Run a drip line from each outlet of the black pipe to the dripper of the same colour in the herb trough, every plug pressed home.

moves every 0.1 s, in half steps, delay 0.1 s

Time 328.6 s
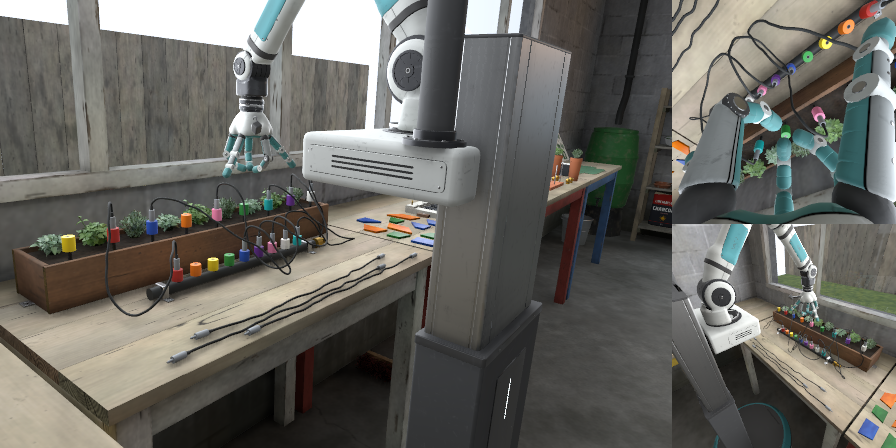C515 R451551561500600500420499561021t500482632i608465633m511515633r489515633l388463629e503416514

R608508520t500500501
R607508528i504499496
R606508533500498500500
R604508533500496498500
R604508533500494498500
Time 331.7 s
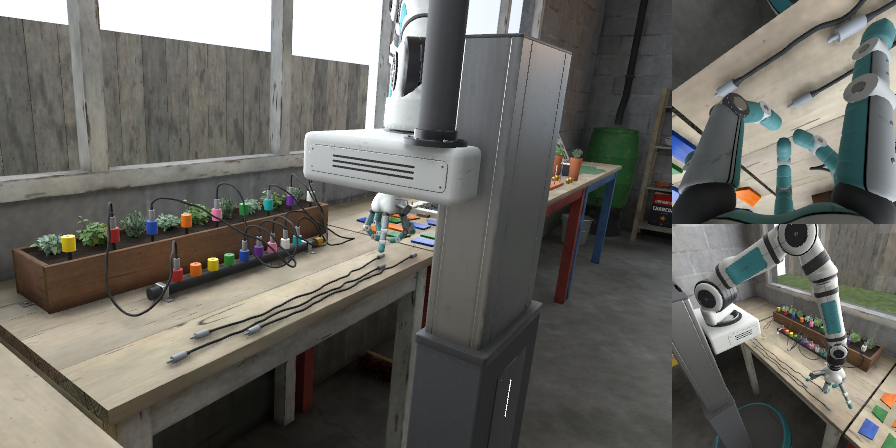C515 R541603598500600500414500551021t500482633i608465634m511515633r489515633l388463629e541446560

R483528469502508500500
R488526475502506500500
R493526482500506500500
R496524489
R497518493500502500500
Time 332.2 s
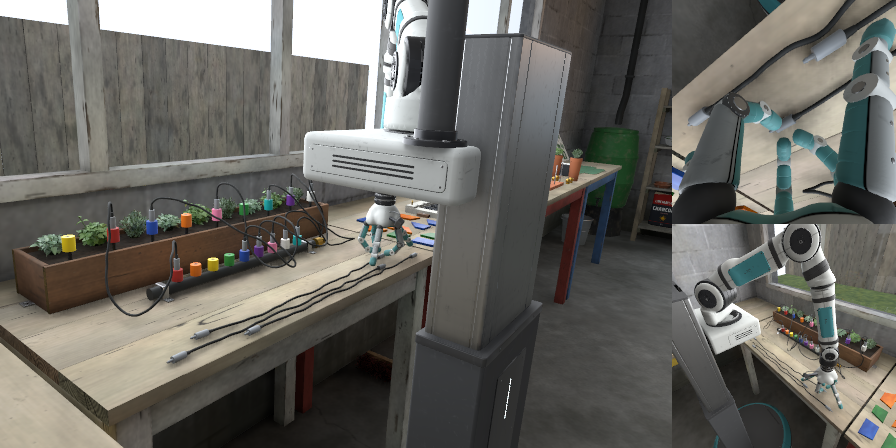C515 R537611592500600500417500556021t500482633i608465634m511515633r489515633l388463629e538451562

R499512496
R500506498
hold
hold
hold
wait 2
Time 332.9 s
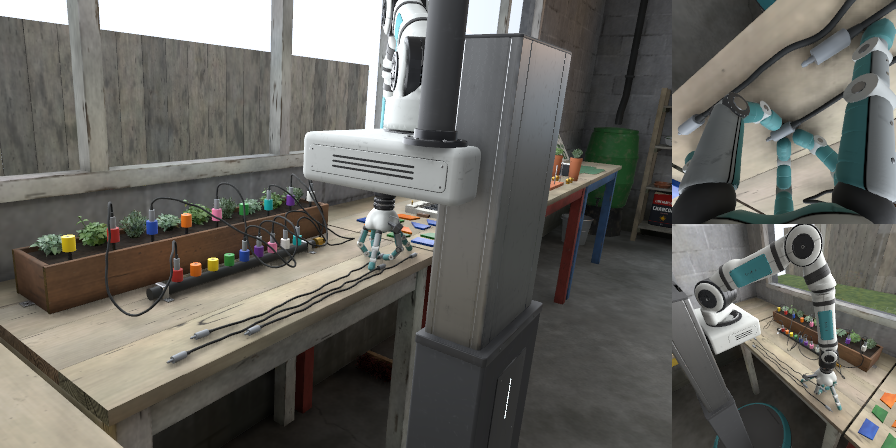C515 R537614592500600500417500556021t500482633i608465634m511515633r489515633l388463629e538453563

R501498496
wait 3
Rt500504500i505499496m498497500r502497500
Rt500505500m497496500r503496500
Rt500505500m497496500r503495500
Rt500505500i503499497m497496500r504495500
Rt500501499m499499499r501499499
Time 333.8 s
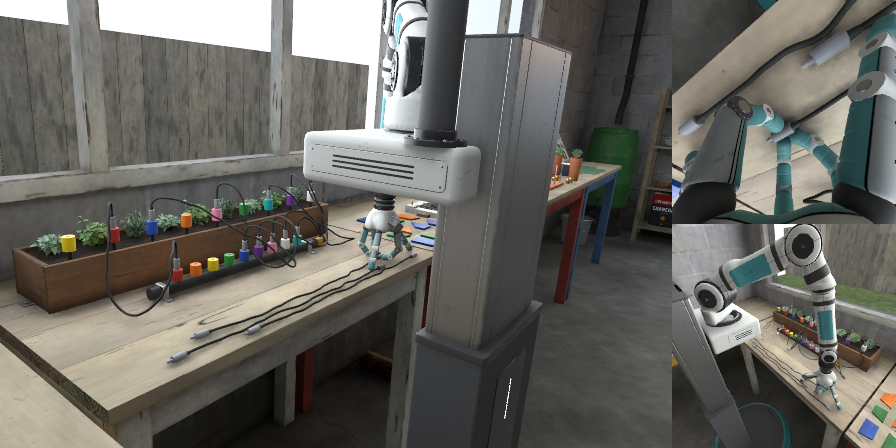C515 R537614592500600500417500556013t500486634i611464631m509512633r491512634l388463629e538453563

Rt500504496i500500499m498497497r502497496l502501502
Rt500508493i497500502m496495494r504494494l506502505
Rt500510492i495501504m495493494r505493493
Ri495501504r505493494l506502505
Ri495502504l506502505
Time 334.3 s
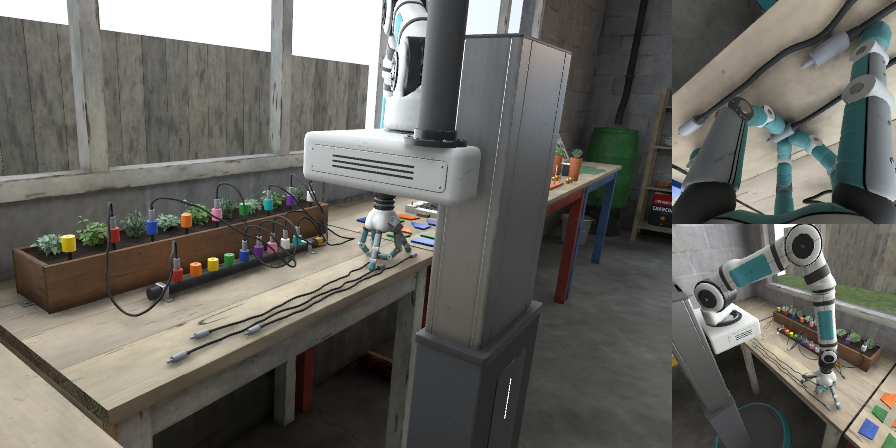C515 R537614591500600500417500556010t500487632i606465635m507511632r493511632l392465634e538453563

Rt500508494i495502504l506502505
Rl506502505
R498492498i496501503l506502504
R498476498
R497456495i497501502l506502504
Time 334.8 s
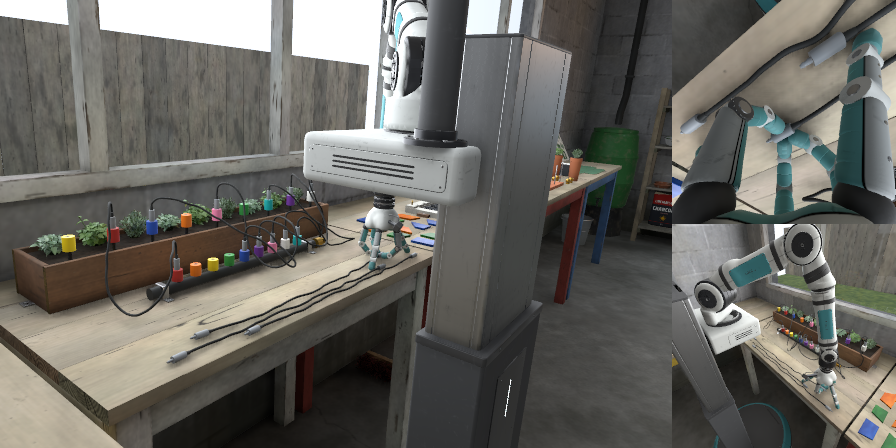C515 R537612591500600500417500556010t500487632i601467639m507511632r493511632l398467638e538453563

R494436491l507502504
R488420488500502500500
R483406483500506500500
R475402481500508500500l504501502
R464404477500510500500l504501502
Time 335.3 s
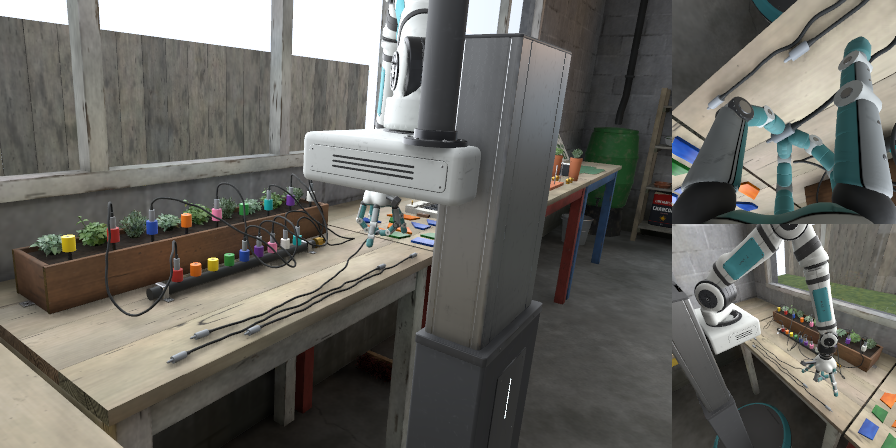C515 R533593589500600500419500559010t500487632i597469642m507511632r493511632l406469643e536437554

R451408477500510500500
R443412477500510500500l503501501
R437418478500510500500
R431424479498510502500
R422432484498510502500
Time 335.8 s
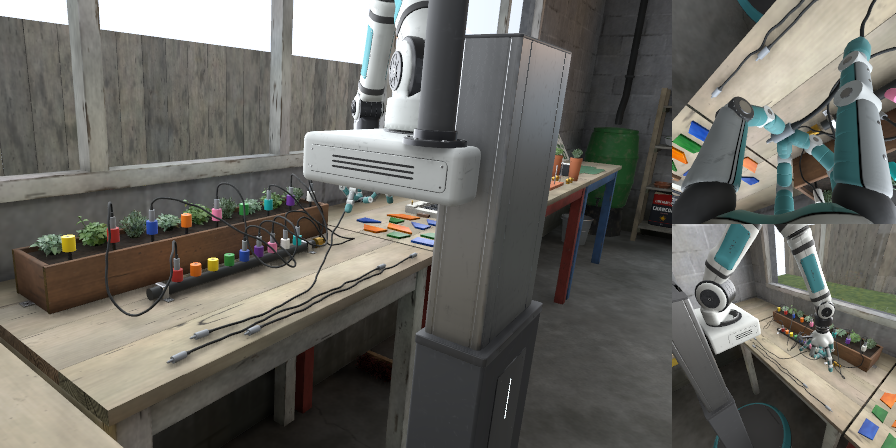C515 R519569583501600501425500566010t500487632i597469642m507511632r493511632l411471645e530419535

R415442489500512500500
R407454495500512500500
R402468502500510502500
R399480508500510502500
R397488510500510502500
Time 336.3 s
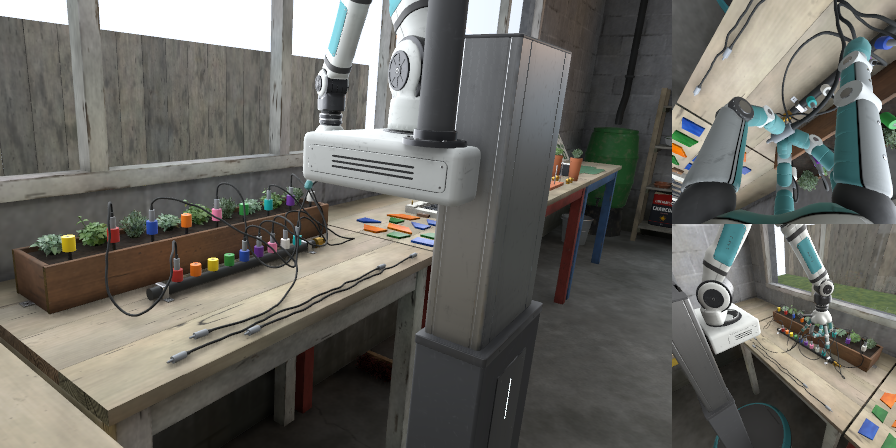C515 R494557582501600501432500573010t500487632i597469642m507511632r493511632l411471645e522414525

R396492512500510502500
R398492512500510502500
R398494514500510502500
R397496516500510502500
R400506523500512502500
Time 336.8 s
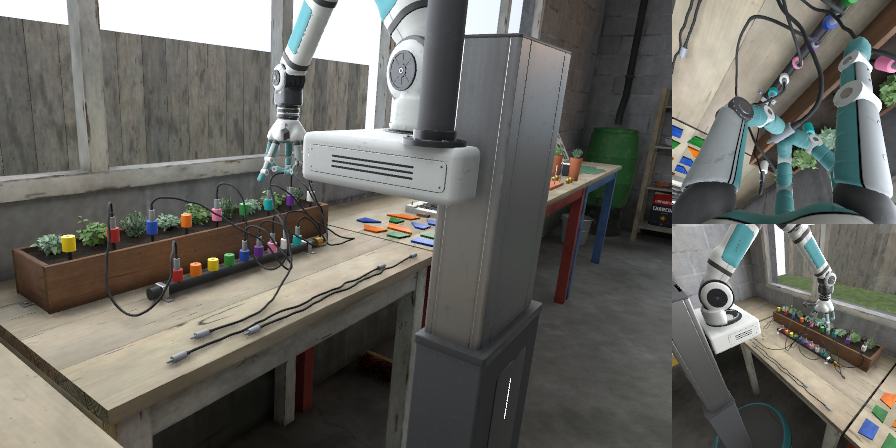C515 R466555585501600500440500580010t500487632i597469642m507511632r493511632l411471645e509419527

R408518528500512502500
R426540527500510502500
R454562520500508502500
R478572510502506500500
R493568505
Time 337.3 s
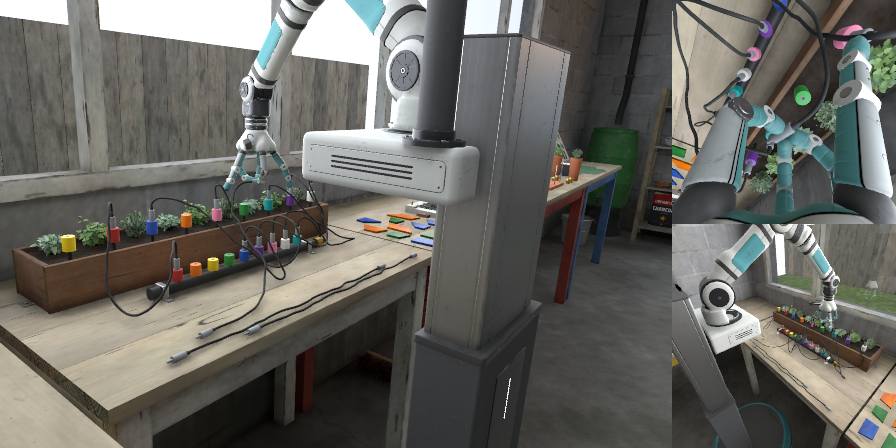C515 R446566591501600499447501585010t500487632i596467642m507511632r493511632l411471645e496433534

R498554502
R502540498
R502522498
R504508499500500502500
hold
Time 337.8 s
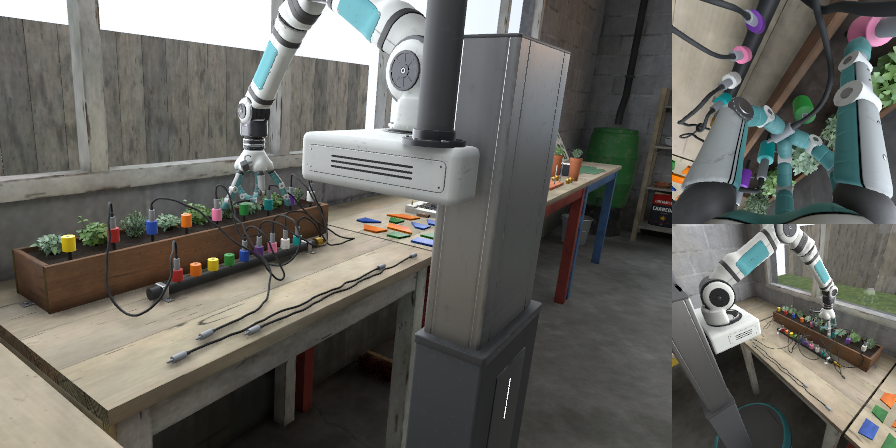C515 R445577592501600500448500585010t500487632i597469642m507511632r493511632l411471645e492441538

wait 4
R502498500
hold
hold
R504508501
R506516501t500507495m496494496r504494496
R504518501m497495496r503494496
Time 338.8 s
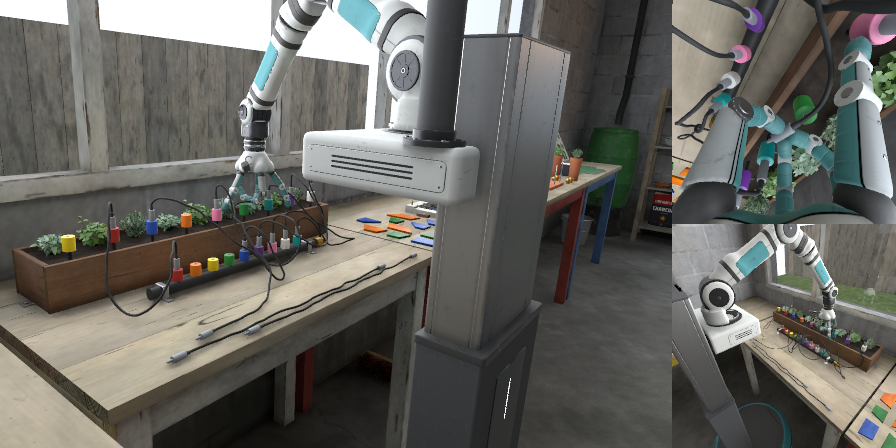C515 R446579592500600500448500585010t500487632i597469642m507511632r493511632l411471645e492441539

R502516498
R501516496m498495497
R499514496t500506496
R496510497m499495498
R496504497
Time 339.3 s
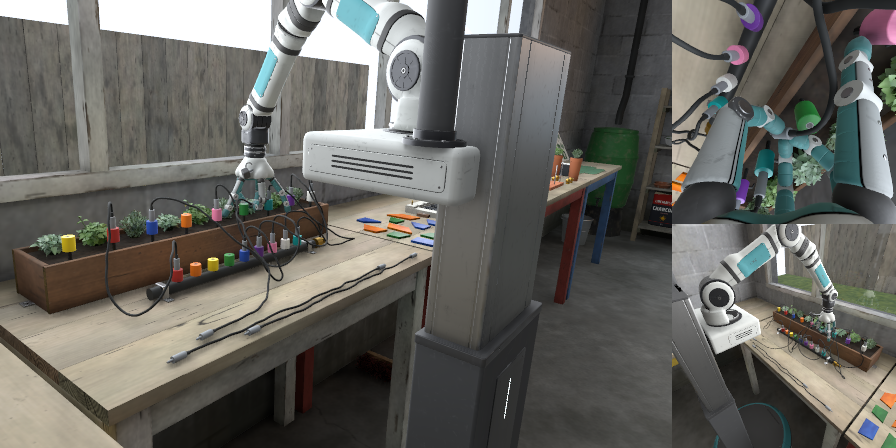C515 R446582592500600500448500585010t500487632i597469642m506511631r494512633l411471645e491444540

R498494500m499496498
R502480500500500502500r502493495
R506466501492502513500
R508458499486502524500m499495497
R508452499482500529500
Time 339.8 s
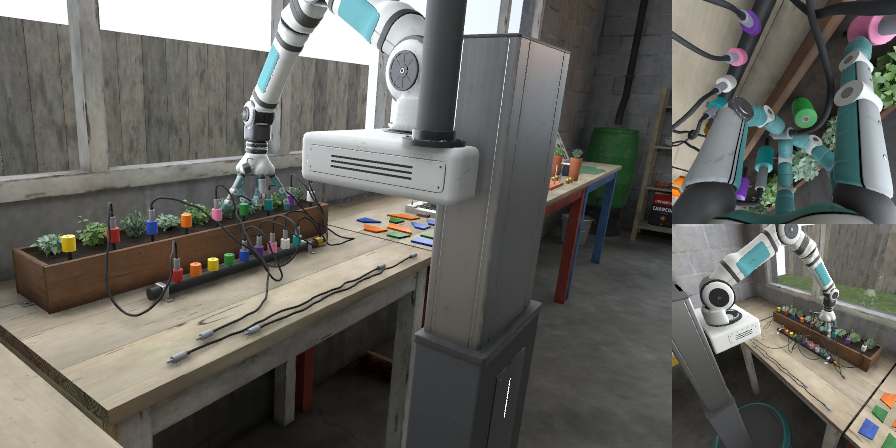C515 R445578592494600496448500586010t500487632i597469642m507511632r494512633l411471645e493442540

R505452497482500531500
R495462493480500533500
R484474489480500533500t500506497r501492495
R478488488480502531500
R478496488480502531500
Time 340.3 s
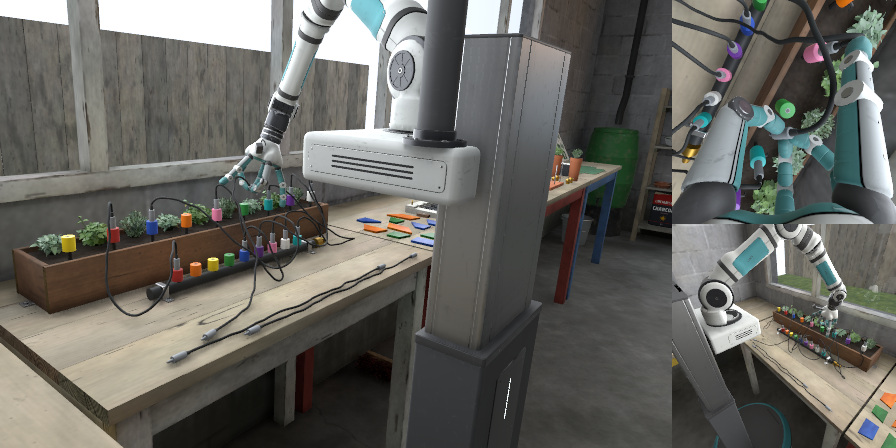C515 R443569590466592480448500586010t500487632i597468642m507511632r493512633l411471645e502437542

R480502488482500533500
R483502491482500533500
R489502494484502530500
R493502495488502522500
R497500495492500513500
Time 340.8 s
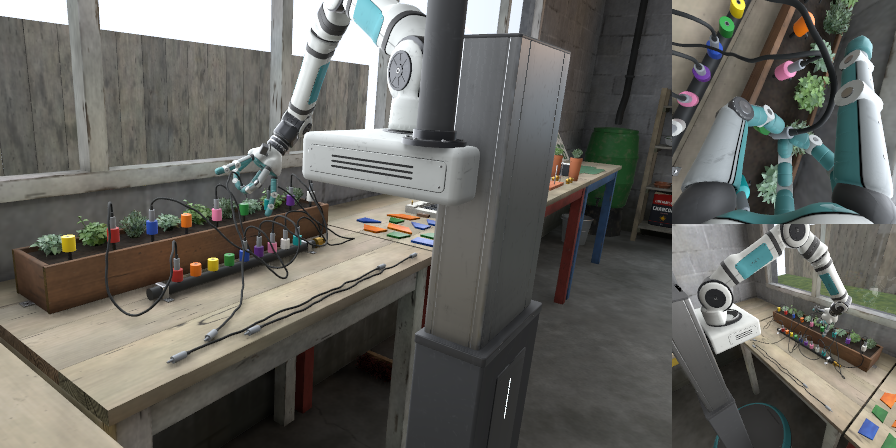C515 R437569587443575467450500586010t500487633i597468642m507511632r493511633l411471645e505444549

hold
hold
hold
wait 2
R501500496
hold
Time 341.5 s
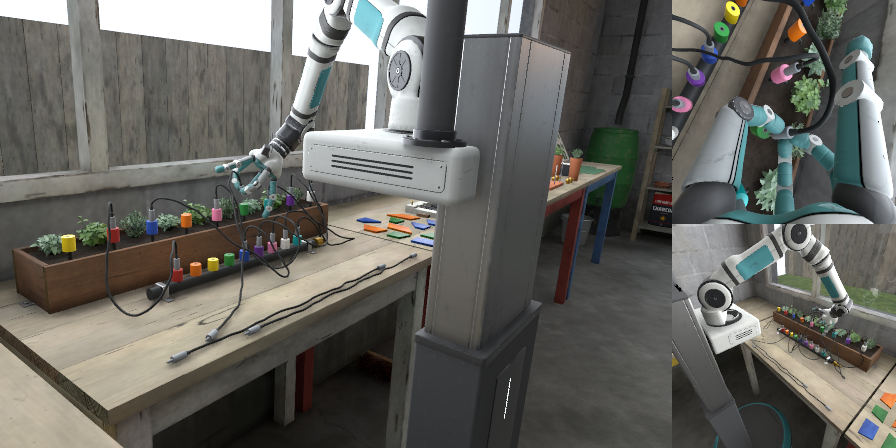C515 R437569587440572465449500586010t500487633i597468642m507511632r493511633l411471645e505446551

hold
hold
R502506498497500508500t500507495r501491493
R502514498494500513500
R504516499494500511500
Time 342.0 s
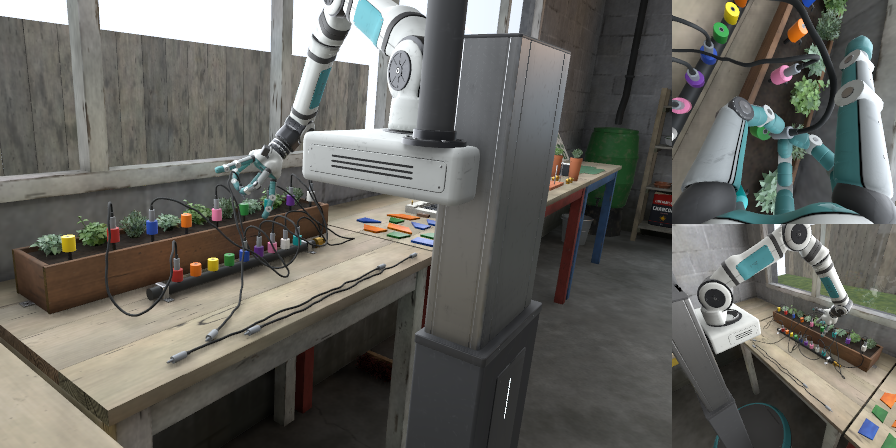C515 R437570586439571464449500586010t500487633i597468642m507511632r493511633l411471645e505447551

R502510498
R500508498
R500506498
R504502499503500494500m497495496r503494496
R508500501506500489500
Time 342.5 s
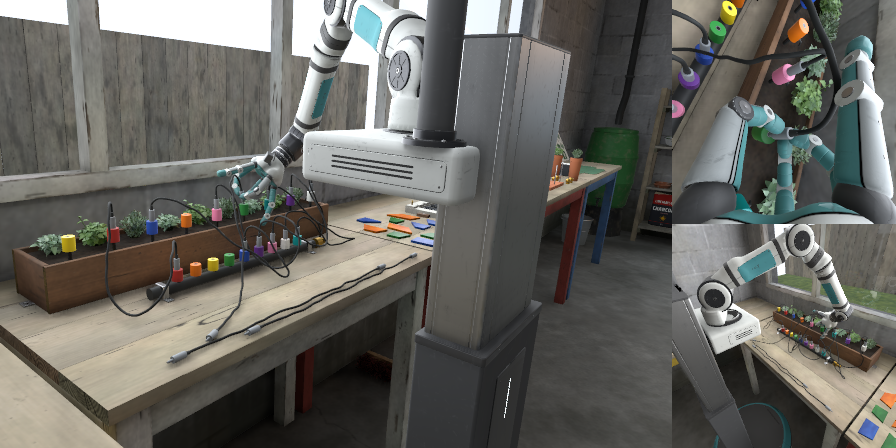C515 R436573586436566462449500586010t500487632i597468642m507511632r493512632l411471645e505451554

R508500501507500485500
R508500501509500485500
hold
R506498501
R504498501
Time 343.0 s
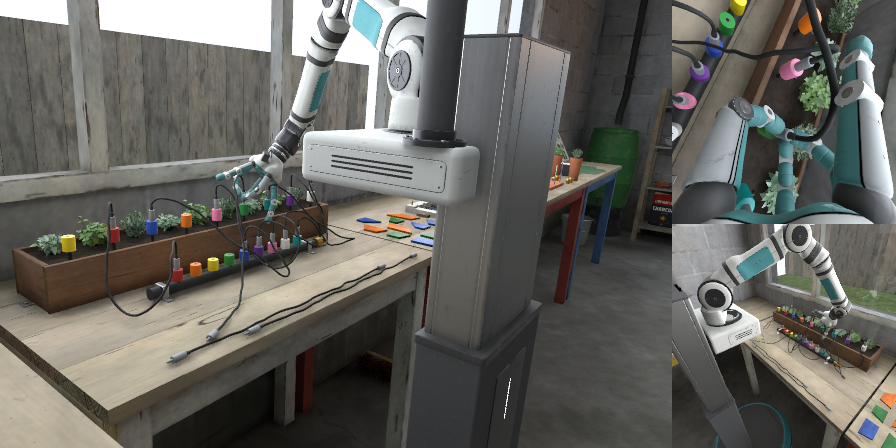C515 R438574587443575466449500586010t500487632i598468642m507511632r494512633l411471645e504448551

hold
hold
hold
hold
hold
